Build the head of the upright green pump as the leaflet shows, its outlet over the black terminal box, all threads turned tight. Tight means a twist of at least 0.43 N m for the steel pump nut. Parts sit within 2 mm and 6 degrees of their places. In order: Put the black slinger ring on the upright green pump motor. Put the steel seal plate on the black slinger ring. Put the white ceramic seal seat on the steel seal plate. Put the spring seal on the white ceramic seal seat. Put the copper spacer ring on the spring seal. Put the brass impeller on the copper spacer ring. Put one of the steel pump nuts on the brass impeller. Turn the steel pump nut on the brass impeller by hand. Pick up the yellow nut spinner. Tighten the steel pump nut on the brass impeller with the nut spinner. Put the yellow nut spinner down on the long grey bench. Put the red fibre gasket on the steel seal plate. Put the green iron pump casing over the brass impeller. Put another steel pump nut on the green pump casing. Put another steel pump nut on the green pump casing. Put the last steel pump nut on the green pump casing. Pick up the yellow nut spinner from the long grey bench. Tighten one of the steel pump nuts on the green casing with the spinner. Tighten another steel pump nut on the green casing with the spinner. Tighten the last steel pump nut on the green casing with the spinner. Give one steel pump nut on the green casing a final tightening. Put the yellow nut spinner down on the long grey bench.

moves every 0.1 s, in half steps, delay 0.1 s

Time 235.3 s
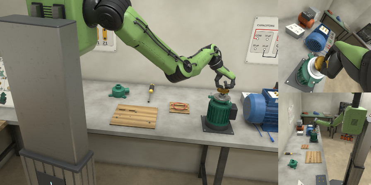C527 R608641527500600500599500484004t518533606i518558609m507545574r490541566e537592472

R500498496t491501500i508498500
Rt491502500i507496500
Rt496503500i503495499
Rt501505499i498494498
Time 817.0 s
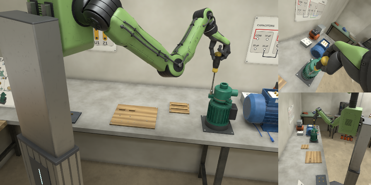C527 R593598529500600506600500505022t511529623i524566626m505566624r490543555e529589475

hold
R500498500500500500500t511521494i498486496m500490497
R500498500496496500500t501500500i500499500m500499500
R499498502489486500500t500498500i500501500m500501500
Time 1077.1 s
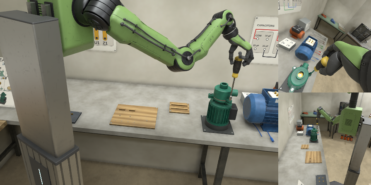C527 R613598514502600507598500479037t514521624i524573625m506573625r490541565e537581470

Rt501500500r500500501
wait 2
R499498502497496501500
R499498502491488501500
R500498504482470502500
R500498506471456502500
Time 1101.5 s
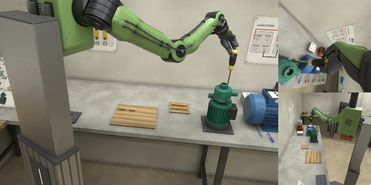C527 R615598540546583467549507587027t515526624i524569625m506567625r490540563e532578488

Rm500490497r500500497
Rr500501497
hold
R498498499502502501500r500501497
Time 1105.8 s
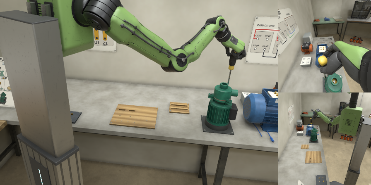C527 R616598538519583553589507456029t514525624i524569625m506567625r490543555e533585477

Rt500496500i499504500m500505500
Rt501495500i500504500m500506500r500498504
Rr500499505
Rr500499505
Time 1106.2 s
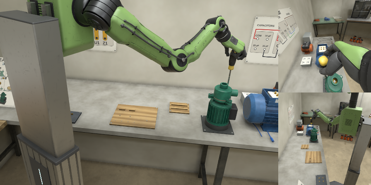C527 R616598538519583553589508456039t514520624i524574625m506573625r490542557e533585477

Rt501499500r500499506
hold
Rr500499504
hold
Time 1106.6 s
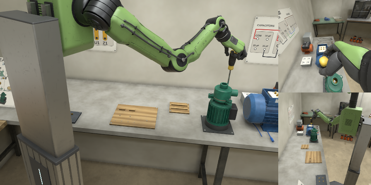C527 R616598538519583553589508456041t515519624i524574625m506575625r490540564e533585477

hold
hold
hold
R501500498500500500500
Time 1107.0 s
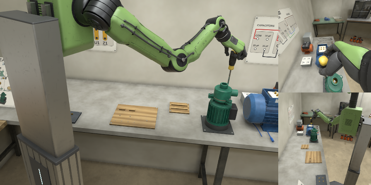C527 R616598538519583553589508456041t515519624i524574625m506575625r490540566e533585477

hold
hold
hold
R500498500495498502500
R501498503490494505500
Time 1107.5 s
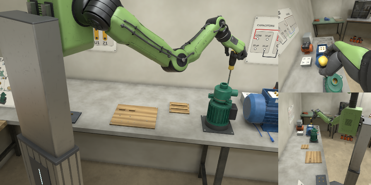C527 R616598538519583553589508456041t515519624i524574625m506575625r490540566e533585477

R502496505479484509500
R504496506469474514500
R507494509458456516500
R506496511449440515500
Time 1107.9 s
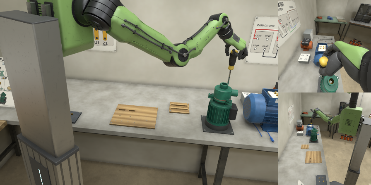C527 R616598538509590542593507464041t515519624i524574625m506575625r490540566e535579482

R503496510450428509500
R501496509454424502500
R499498508457422494500
R495498509459422489500
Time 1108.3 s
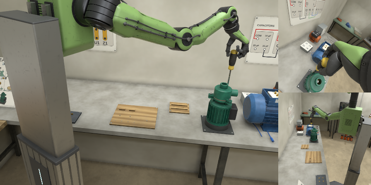C527 R617598539491600503598509515041t515519624i524575625m506575625r490540566e539563492

R493500508460422482500
R493502508460422476500
R492504505461426468500
R488504504465430463500
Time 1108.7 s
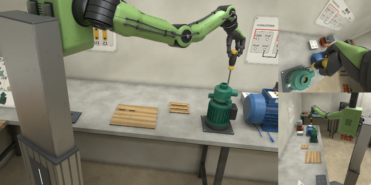C527 R616598540507597476581508558041t515519624i524575625m506575625r490540566e537565493

R489504502471444465500
R491502501479458471500
R496502500489478483500
R497502501496492494500
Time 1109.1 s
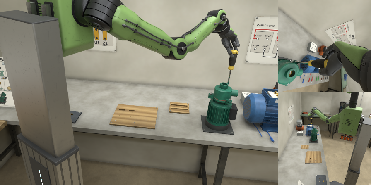C527 R615598540542584467552507585041t515519624i524575625m506575625r490540566e533577489

hold
hold
Rt500502500i500497500m500498500
Rt500505500i500495500m500496500
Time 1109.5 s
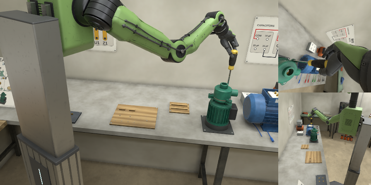C527 R615598540546583467549507587041t515519624i524575625m506575625r490540566e532578488

Ri500495500m500496500
Rt500504500i500495500m500496500
Rt500503500i500495500m500496500
Rt500500501i500494500m500496500
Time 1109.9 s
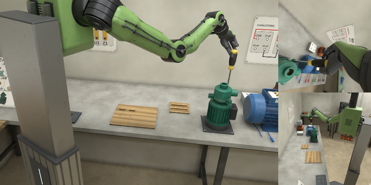C527 R615598540546583467549507587032t515523624i524569626m506570625r490540566e532578488

Rt500499500i500499500m500496500
Rt501507499i499497499m500499500
Rt501516496i499495498m500497498r500501498
Rt502522494i499491497m500493497r500500497
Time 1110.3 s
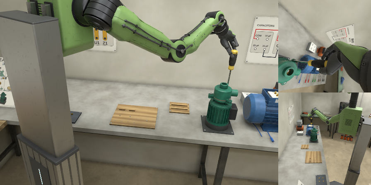C527 R615598540546583467549507587030t515522625i524566626m506567625r490540566e532578488

Ri499490497m500492497
Ri498489497m500490497r500500497
Rr500500497
hold
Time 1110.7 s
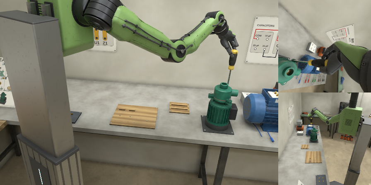C527 R615598540546583467549507587027t515525624i524566625m506568625r490541562e532578488

Rt501519495r500501497
hold
R503498499502506505500
R504498500508516514500r500501498
R507498498515530523500
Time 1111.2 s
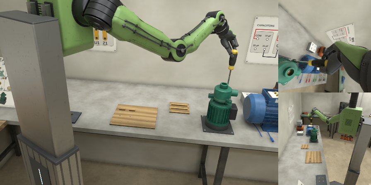C527 R615598540542584467552507585027t515525624i524566625m506568625r490542558e533578488

R507498498522542528500
R508498497525550529500
R508498497526552527500t501518495i499491497m500492497r500501499
R506500496527552523500t501513497i500494498m500494498
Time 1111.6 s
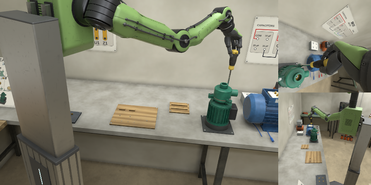C527 R616598539515595472574508567026t515525624i523565625m506567625r490542557e536569492

R506500496529554520500
R503500497526552516500i499494499
R503500497524546511500t501514497
R503500499515528506500
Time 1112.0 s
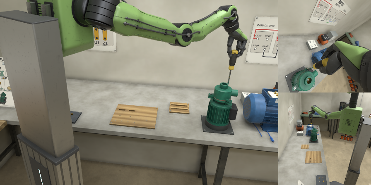C527 R616598539495599489593509537026t515525624i524565625m506567624r490543556e538562493

R501500498506512502500m500495499
hold
hold
hold
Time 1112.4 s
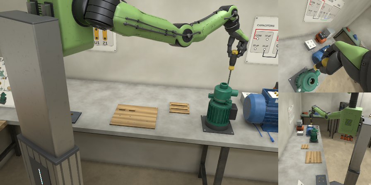C527 R616598539493600494595509529026t515525624i524565625m506567624r490543556e539563492

hold
R499502502
hold
R499502504
hold
Rt502515496m500494499
R501502503t502517496i499493498
R502502501502504501500t502520494i499491497m500492498
R502502501507514503500
R501502498514528503500
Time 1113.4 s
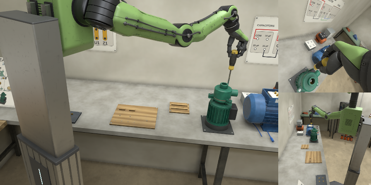C527 R616598539493600495596508528026t515525624i524565625m506567624r490543556e538563492

R500502496524544505500
R500502496531556503500
R500502496537560499500
R498504495538558495500
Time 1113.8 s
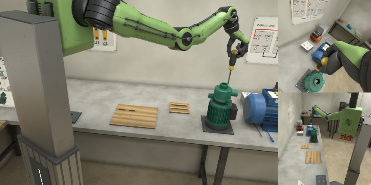C527 R616598539492599512600508501025t515526624i525564625m506568624r490543556e538567489

R495504496542556490500
R493506495544550487500
R494506498542538484500
R496504499535526486500
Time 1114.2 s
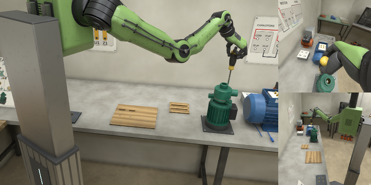C527 R616598538511589544592507462025t514526624i525564625m506568624r490543556e534582479

R497504501
R500502504508504497500t504519495i497491497
R500502506
hold
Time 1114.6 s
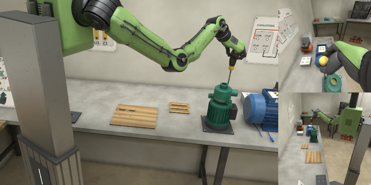C527 R616598538519583553589507456026t514526624i524565625m506568624r490543556e533585477

hold
Rt502512497i499494498m500495499
Rt500502500i500499500m500499500
Rt500499500i500501500m500501500
Rt500498500i500503500m500503501
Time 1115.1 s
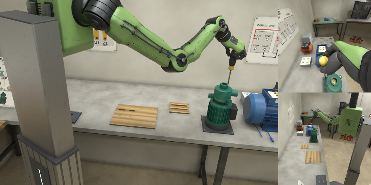C527 R616598538519583553589507456027t515525624i524565626m506568623r490543556e533585476

Rt500497500i500504500m500504501
Rt500495500i500508500m500506501r500499502
Ri499507500m500506501r500499505
Rm500502501r500497507
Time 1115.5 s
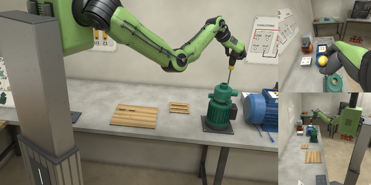C527 R616598538519583553589507456035t514521624i525570626m506572624r490543556e533585477

Rr500498507
hold
Rm501500500r500500503
hold
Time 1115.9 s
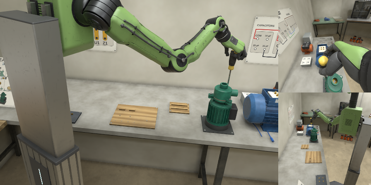C527 R616598538519582553589507456041t514518624i524575626m506574625r490540564e533585477

hold
hold
hold
R500498500
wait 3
R500498500495498502500
R501498503489494506500
R502498505479484511500
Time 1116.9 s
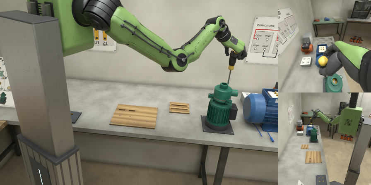C527 R616598538519583552590507456042t514518624i524575626m507575625r490540566e533584477

R504498506469474514500
R507496509458456514500
R506494511450440513500
R503494510450428509500
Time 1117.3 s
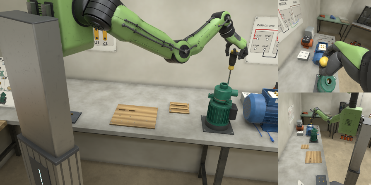C527 R617598539500595531597508477042t514518624i524575626m507575625r490540566e537571487

R501496509452424501500
R499500508457422494500
R496500509457420490500
R493500508460422482500
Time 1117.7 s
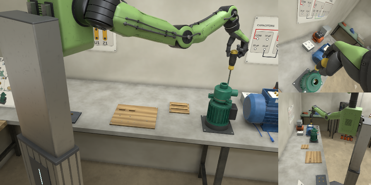C527 R616598539493600495595508529042t514518624i524575626m507575625r490540566e538562492

R491500507460424476500
R490504505461426468500
R490504505465430463500
R489504502471444465500
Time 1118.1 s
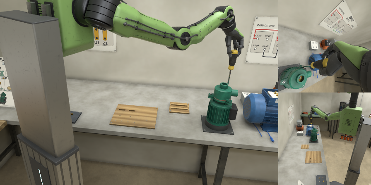C527 R616598540522593470569507572042t514518624i524575626m507575625r490540566e535572491

R491502501479460471500
R496502500489478483500
R499502502496492494500
hold
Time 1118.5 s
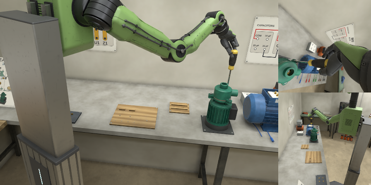C527 R615598540545583467550507586042t514518624i524575626m507575625r490540566e532578488

R500500500
Rt501504500i500495500m500496500
Rt501505500i500494500m500495500
Rt500505500i500494500m500495500
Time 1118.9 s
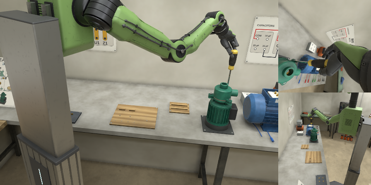C527 R615598540546583467549507587038t515520624i524572626m507573625r490540566e532578488

Rt500504500i500494500m500495500
Rt500504500i500494500m500495500
Rt500499500i500498500m500495500
Rm500495500
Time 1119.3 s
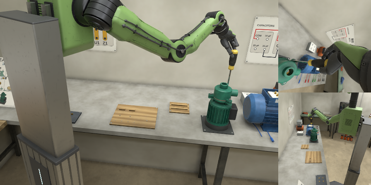C527 R615598540546583467550507587028t515523625i524567626m507566625r490540566e532578488

Ri500500499m500494500
Rt500505499i500496499m500499499
Rt501514497i499493498m499497498r500500498
Rt502521495i499490498m499494497r500500497
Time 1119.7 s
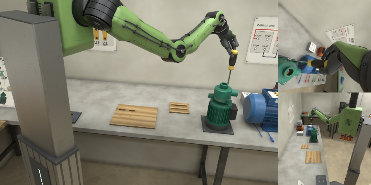C527 R615598540546583467550507587028t515521625i524566625m507563626r490540566e532578488

Rm499492497
Rt501514497i499492498m500493497r500500497
Rr500500497
hold
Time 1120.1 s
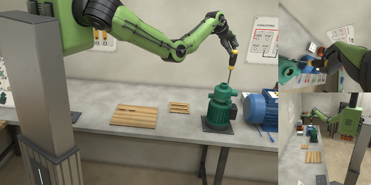C527 R615598540546583467550507587025t515524624i524565626m506563625r490540562e532578488

Rm500494498r500501497
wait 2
R502500501503508508500r500501498
R504500500509518516500
R507498498517532524500
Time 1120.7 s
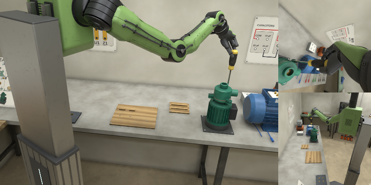C527 R615598540543584467551507586025t515524624i524565625m507563625r490542558e533577489

R508498497521544529500r500501499
R508498497525550529500
R508500497527552525500
R506500496527554523500
